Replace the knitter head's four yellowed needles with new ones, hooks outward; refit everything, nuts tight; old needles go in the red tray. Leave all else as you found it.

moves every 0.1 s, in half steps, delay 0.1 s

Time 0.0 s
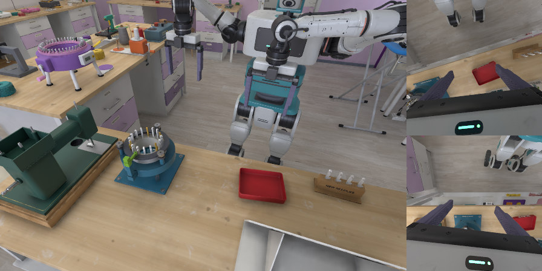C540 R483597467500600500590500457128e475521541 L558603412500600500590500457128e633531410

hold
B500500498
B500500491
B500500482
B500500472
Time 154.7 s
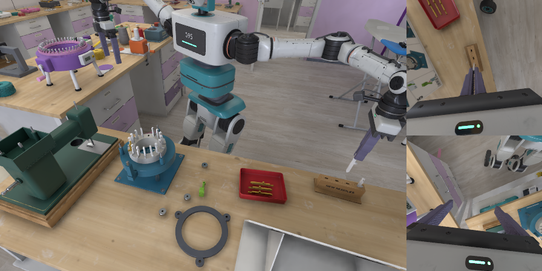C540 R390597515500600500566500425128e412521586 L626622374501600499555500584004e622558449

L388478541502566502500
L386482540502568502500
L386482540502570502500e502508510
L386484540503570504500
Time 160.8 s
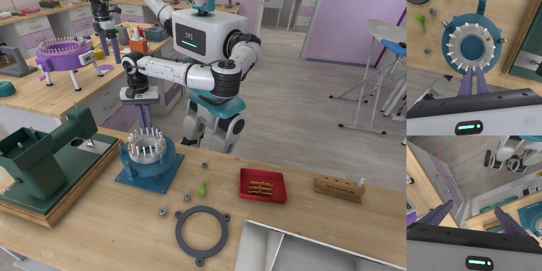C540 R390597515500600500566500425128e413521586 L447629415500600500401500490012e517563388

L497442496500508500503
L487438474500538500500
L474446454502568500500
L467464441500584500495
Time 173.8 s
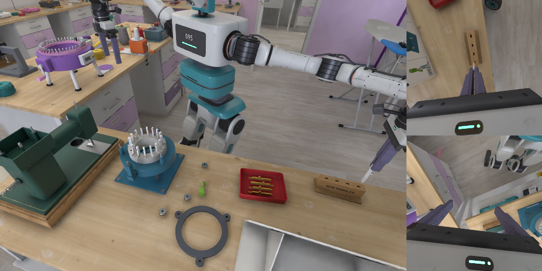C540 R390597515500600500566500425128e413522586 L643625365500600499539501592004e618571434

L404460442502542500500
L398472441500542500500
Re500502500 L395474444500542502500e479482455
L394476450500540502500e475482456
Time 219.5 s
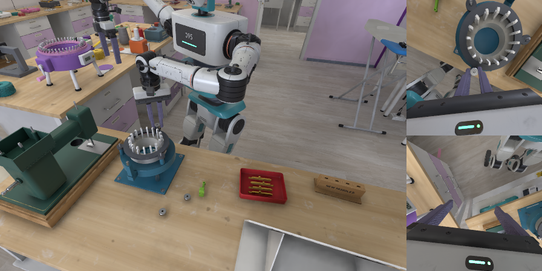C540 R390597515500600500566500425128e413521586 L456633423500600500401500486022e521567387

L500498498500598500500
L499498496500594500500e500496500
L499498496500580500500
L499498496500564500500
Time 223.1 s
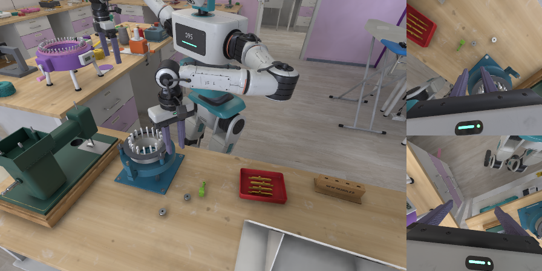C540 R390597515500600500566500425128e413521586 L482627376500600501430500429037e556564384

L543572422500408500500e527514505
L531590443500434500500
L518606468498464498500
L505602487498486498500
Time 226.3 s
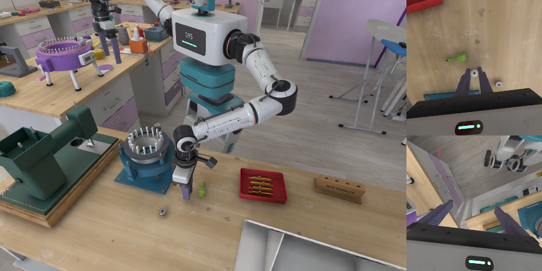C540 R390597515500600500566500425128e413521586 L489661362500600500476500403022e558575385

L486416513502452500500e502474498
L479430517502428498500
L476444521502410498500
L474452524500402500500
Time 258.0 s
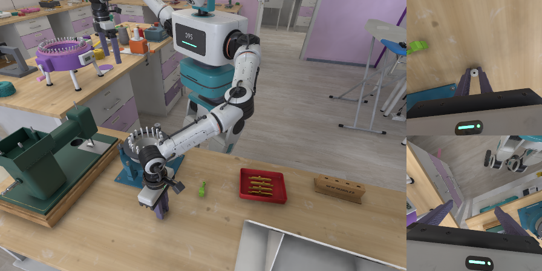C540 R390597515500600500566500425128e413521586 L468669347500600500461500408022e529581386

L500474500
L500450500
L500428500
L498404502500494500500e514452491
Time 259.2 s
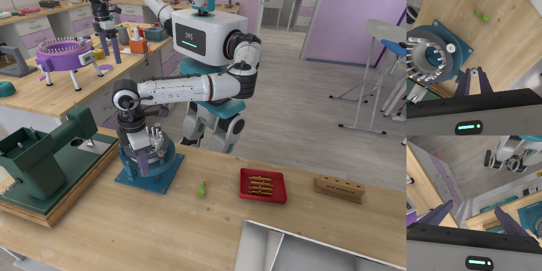C540 R390597515500600500566500425128e413521586 L453626364500600499565500424022e525562386

L454450552502400500500
L453460550502400500500
L453470550500400500500e459482517
L453482550500400500500e461484518
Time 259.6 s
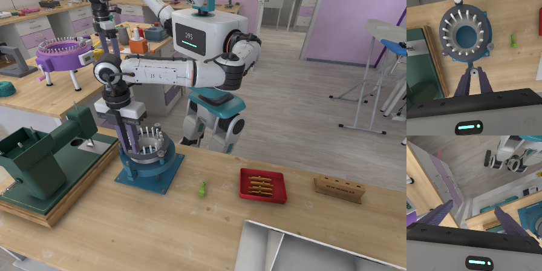C540 R390597515500600500566500425128e413521586 L443616376500600500600499490022e516558389

L455492550500400502500e465488517
L453498550500400502500
L453502550500400500500
L454512552500402500500
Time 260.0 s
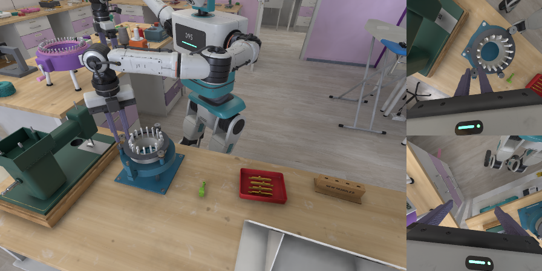C540 R390597515500600500566500425128e413522586 L432616387500600500578500562022e507556394

L457522548500408500500
L470540533500434502500
L485554517500466502500e493516504
L495548505500486500500e496516501
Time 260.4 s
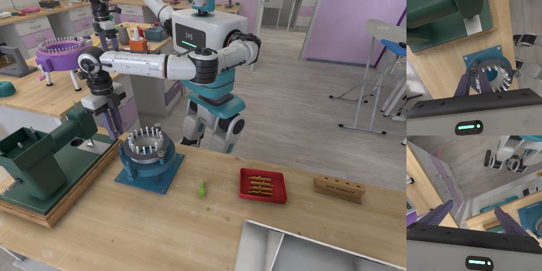C540 R390597515500600500566500425128e413522586 L426624395500600500539500592022e501560397

L498528500
L500514500
hold
hold
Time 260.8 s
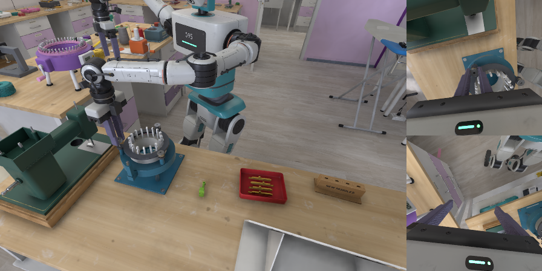C540 R390597515500600500566500425128e413521586 L426628395500600500537500593022e500562397

hold
L500504500
L498510502
L498512502
L500510500
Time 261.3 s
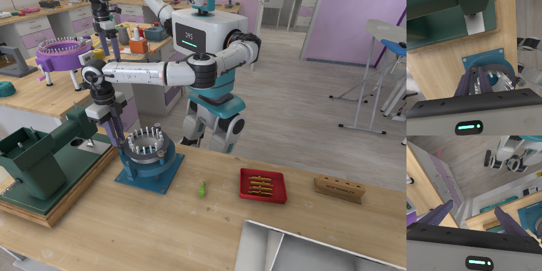C540 R390597515500600500566500425128e413521586 L425630395500600500537500593022e500563397

L500506500
hold
hold
L500508500
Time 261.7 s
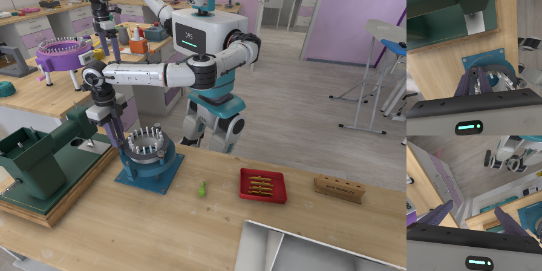C540 R390597515500600500566500425128e413521586 L425631395500600500537500593022e500563397

L500514500500506500500
L500510500500544500500
L500502500500584500500
Re500500498 L502500500500602500500e502498500
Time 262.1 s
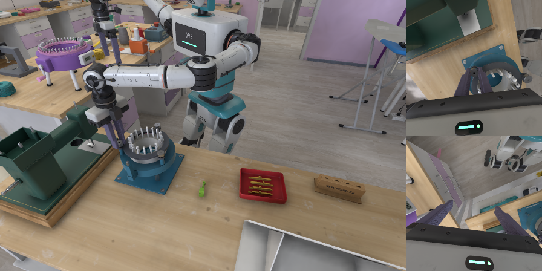C540 R390597515500600500566500425128e413521586 L425632395500600500558500582022e500564397

L502500500500604500500
L500500500500604500500
L500500500500604500500e500500500
L500500500500604500500
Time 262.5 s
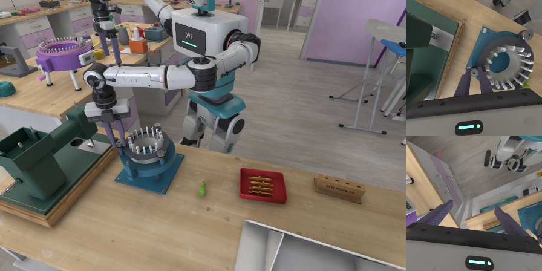C540 R390597515500600500566500425128e412521586 L425633395500600500600500506022e501564397

L500500500500604500500
Re502500500 L500500498500606500500e500498500
L500500498500606500500
L500500500500604500500
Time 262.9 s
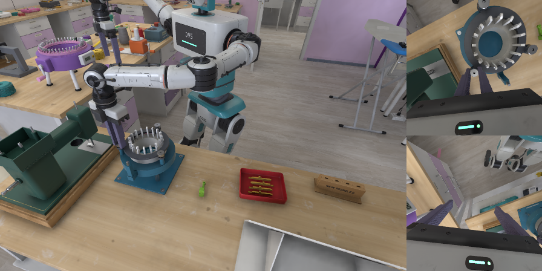C540 R390597515500600500566500425128e413521586 L426633395500600500573500432022e501564397

L498500500500604500500
Re502500500 L498500500500604500500e498496500
L498500500500604500500
L498500500500606500500
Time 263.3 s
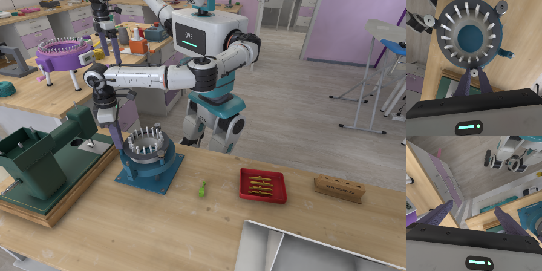C540 R390597515500600500566500425128e413521586 L426633395500600500503500400022e501565397

L498500500500606500500
L498500500500604500500e502498502
L498500502500604500500
L498500502500606500500
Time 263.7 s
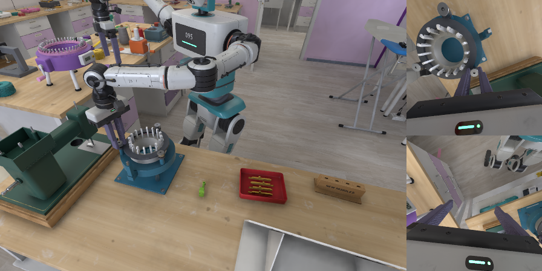C540 R390597515500600500566500425128e413521586 L426633395500600500430500429022e501565397

L498500502500606500500e500500500
Re496504501 L498500502500604500500
L498500502500604500500
L498498502500606500500e500500502
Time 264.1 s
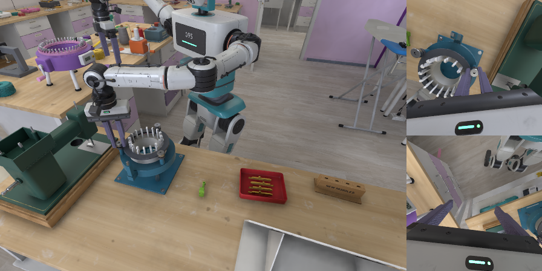C540 R390597515500600500566500425128e412521586 L425633395500600500400500501022e500565397

L500498502500606500500
L500498502500604500500
L500498502500604500500e498496502
L500498502500606500500
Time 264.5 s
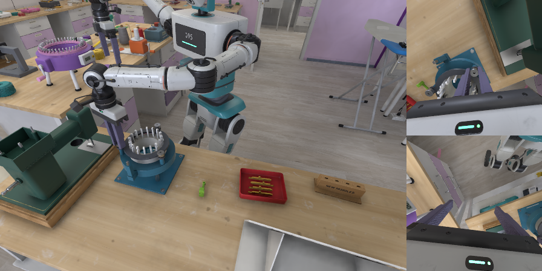C540 R390597515500600500566500425128e412521586 L425633395500600500431500572022e500565397

L500498502500598500510
L500498502500560500508
L502498502500522500500
L502500500
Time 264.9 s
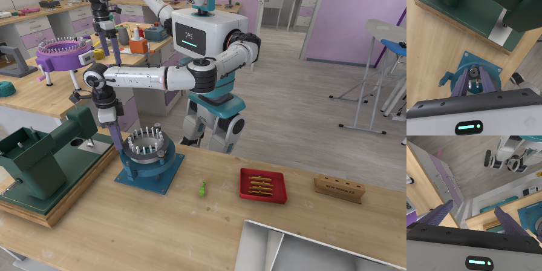C540 R390597515500600500566500425128e412521586 L425632395500600500472500596032e500565397

L500500498500492500500
Re502500500 L500500498500454500500e498494500
L500500500500416500500
L500500500500400500500
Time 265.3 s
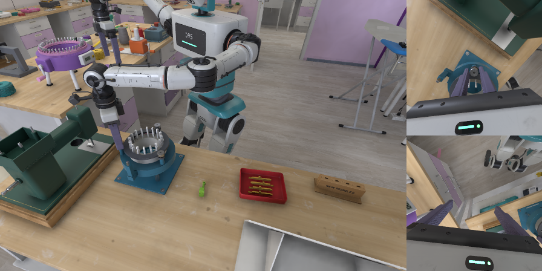C540 R390597515500600500566500425128e413521586 L425632395500600500442500582030e501565397

L500500500500398500500
Re500500502 L500502500500398500500e500496500
L500502500500398500500
L500500500500398500500
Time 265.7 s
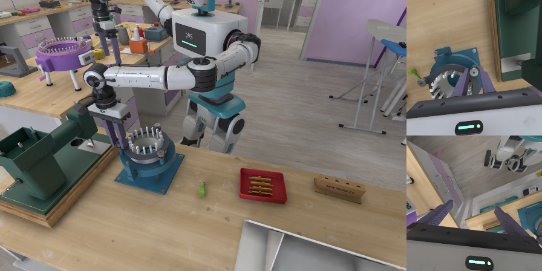C540 R390597515500600500566500425128e413521586 L425633395500600500402500517030e501565397

L502500500500398500500
Re500500502 L502500500500398500500e500496500
L500500500500398500500
L498498500500398500500
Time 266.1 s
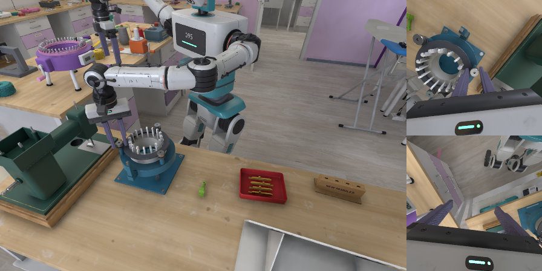C540 R390597515500600500566500425128e413521586 L425633395500600500418500443030e501565397

L500500500502398500500e498500500
L500500500502398500500
L500502500500396500500
Re502500500 L500502502500396500500e500496500
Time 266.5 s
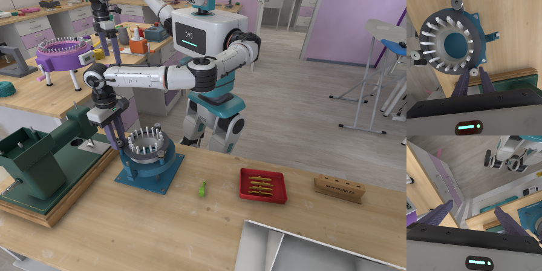C540 R390597515500600500566500425128e412521586 L425633395500600500483500401030e501565397

L500498500500398500500
L500498498500398500500
L500500500500398500500
Re502500500 L500500502500398500500e500496500
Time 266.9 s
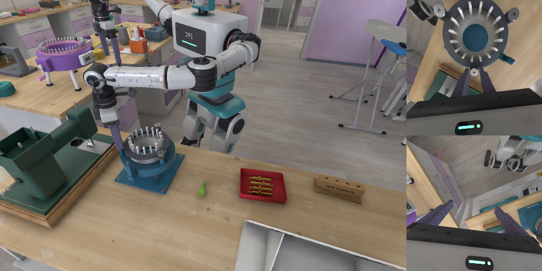C540 R390597515500600500566500425128e413521586 L425633395500600500549500413030e501565397

L500500500500398500500
L500500500500398500500
L502500500502398500500e498498500
Re496506503 L500500500500398500500
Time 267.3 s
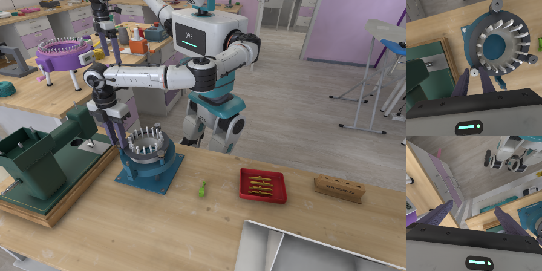C540 R390597515500600500566500425128e413521586 L425633395500600500598500482030e500564397

L500500500500398500500
L500500500500398500500
L500500498500396500500e500498500
L500500500500398502500
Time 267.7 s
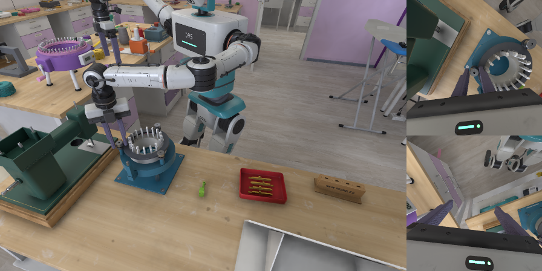C540 R390597515500600500566500425128e412521586 L425632395501600500582500558030e500564398

L500500502500406500500
L500502500500442500500
L500500500500480500500
hold
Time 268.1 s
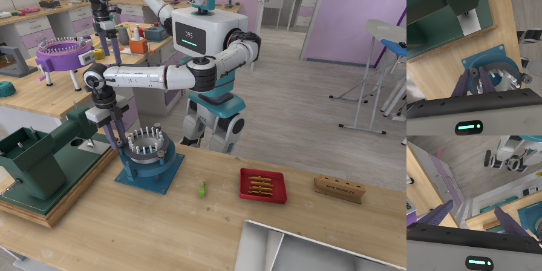C540 R390597515500600500566500425128e412521586 L425633395500600500548500588030e500565397

L500500500500500500470
hold
hold
hold
hold
